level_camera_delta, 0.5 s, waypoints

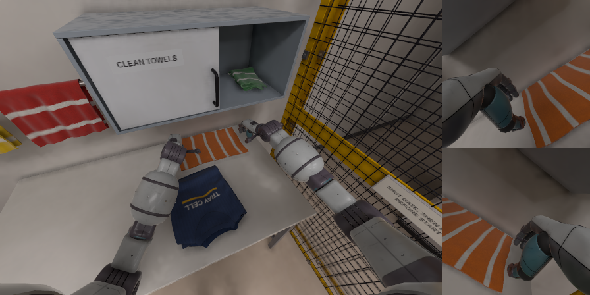R 140 639 716, -11 95 30, -33 -32 89, 52, tips 21 22 153, 30 94 155, 6 94 155. L -234 635 589, -12 95 30, 33 32 -89, 53, tips 22 -22 153, 30 -95 154, 6 -95 155. Base. Head 0 46. Camera 763, 0 72 69, 100 0 0

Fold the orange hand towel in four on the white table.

R456590605467500487501t500500500i500499500m500500500 L464591596467500486501t500500500i500500500m500500500 B500500500
